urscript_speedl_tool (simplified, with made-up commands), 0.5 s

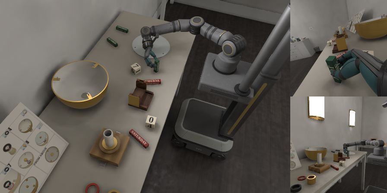R 109 923 962, 67 50 -55, -64 1 -77, 17, tips 13 25 104, 18 55 105, 3 55 106. Base. Camera 1759, 4 79 61, 100 -5 0

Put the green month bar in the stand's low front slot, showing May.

speedl(in_tool([0.069, 0.014, -0.030, 0.26, -0.20, -0.15]), a=5)
rq_move(247)
set_thumb([0.000, 0.000, 0.000])
set_index([0.000, 0.000, 0.000])
set_middle([0.000, 0.000, 0.000])
set_base([0.000, 0.000, 0.000])
